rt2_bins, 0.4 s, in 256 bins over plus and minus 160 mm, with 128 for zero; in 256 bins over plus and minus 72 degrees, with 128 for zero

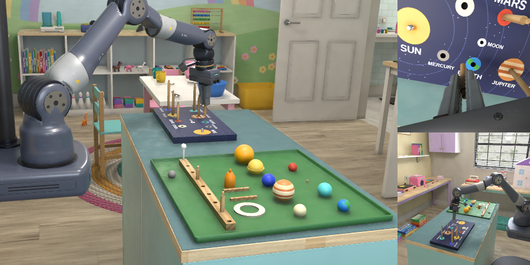R 600 302 108, 8 4 -100, -50 86 0, 9. Base. Camera 104 -1400 523, 26 92 -29, 97 -26 3

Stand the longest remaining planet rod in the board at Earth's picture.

0 135 144 109 128 128 128 255 128 128 128
